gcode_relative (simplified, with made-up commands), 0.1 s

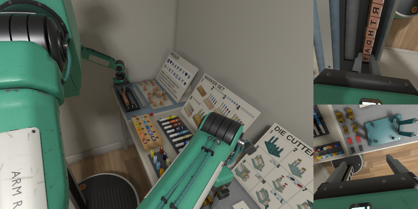R 404 -423 267, 0 0 -100, 0 -100 0, 110. L 333 523 29, -1 -1 -100, -100 -4 1, 19. Base. Camera 187 -626 740, 28 76 -59, 94 -34 1

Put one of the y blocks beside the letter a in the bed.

T1 G91 G1 X-0.1 Y-0.3 Z-0.1
T2 G91 G1 X-0.3 Y-1.6 Z-0.5 A0.0 B0.0 C0.0 S0.0
